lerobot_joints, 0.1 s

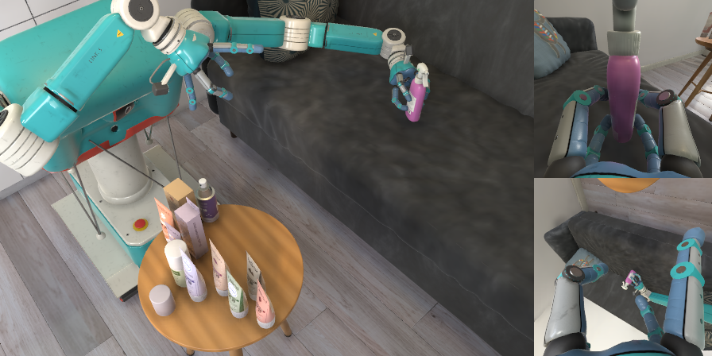R joints 137 29 -53 86 85 -84 -49, 495 129 863, 41 51 -76, -79 62 -1, 57, tips 0 -35 123, 92 0 112, 0 35 123, -96 0 109. L joints 29 72 12 44 -37 69 -134, 580 663 562, 84 -50 -22, -23 -69 69, 43, tips 0 28 123, 28 0 123, 0 -29 122, -27 0 123. Torso joints 32. Camera 1149 -285 1447, -53 40 -75, 64 76 -5
{"right_j1.pos": 137.2, "right_j2.pos": 28.6, "right_j3.pos": -53.3, "right_j4.pos": 86.3, "right_j5.pos": 85.1, "right_j6.pos": -84.5, "right_j7.pos": -48.9, "right_grip.pos": 45, "right_thumb_x.pos": 0.0, "right_thumb_y.pos": -35.4, "right_thumb_z.pos": 123.1, "right_index_x.pos": 92.3, "right_index_y.pos": 0.0, "right_index_z.pos": 111.9, "right_middle_x.pos": 0.0, "right_middle_y.pos": 35.2, "right_middle_z.pos": 123.1, "right_ring_x.pos": -96.0, "right_ring_y.pos": 0.0, "right_ring_z.pos": 108.8, "left_j1.pos": 29.4, "left_j2.pos": 72.0, "left_j3.pos": 12.4, "left_j4.pos": 43.7, "left_j5.pos": -36.7, "left_j6.pos": 69.5, "left_j7.pos": -134.4, "left_grip.pos": 34, "left_thumb_x.pos": 0.0, "left_thumb_y.pos": 27.5, "left_thumb_z.pos": 122.7, "left_index_x.pos": 28.2, "left_index_y.pos": 0.0, "left_index_z.pos": 122.8, "left_middle_x.pos": 0.0, "left_middle_y.pos": -28.8, "left_middle_z.pos": 122.4, "left_ring_x.pos": -27.1, "left_ring_y.pos": 0.0, "left_ring_z.pos": 122.7, "t1.pos": 31.8}

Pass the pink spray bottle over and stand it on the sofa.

{"right_j1.pos": 137.2, "right_j2.pos": 28.6, "right_j3.pos": -53.2, "right_j4.pos": 86.3, "right_j5.pos": 85.1, "right_j6.pos": -84.5, "right_j7.pos": -48.9, "right_grip.pos": 46, "right_thumb_x.pos": 0.0, "right_thumb_y.pos": -35.1, "right_thumb_z.pos": 122.7, "right_index_x.pos": 96.3, "right_index_y.pos": 0.0, "right_index_z.pos": 108.2, "right_middle_x.pos": 0.0, "right_middle_y.pos": 35.0, "right_middle_z.pos": 122.8, "right_ring_x.pos": -96.2, "right_ring_y.pos": 0.0, "right_ring_z.pos": 108.5, "left_j1.pos": 30.8, "left_j2.pos": 70.8, "left_j3.pos": 11.6, "left_j4.pos": 41.5, "left_j5.pos": -37.2, "left_j6.pos": 70.3, "left_j7.pos": -136.1, "left_grip.pos": 22, "left_thumb_x.pos": 0.0, "left_thumb_y.pos": 13.6, "left_thumb_z.pos": 117.6, "left_index_x.pos": 9.2, "left_index_y.pos": -3.0, "left_index_z.pos": 114.8, "left_middle_x.pos": 0.0, "left_middle_y.pos": -10.6, "left_middle_z.pos": 115.6, "left_ring_x.pos": -9.1, "left_ring_y.pos": -3.0, "left_ring_z.pos": 115.7, "t1.pos": 31.8}
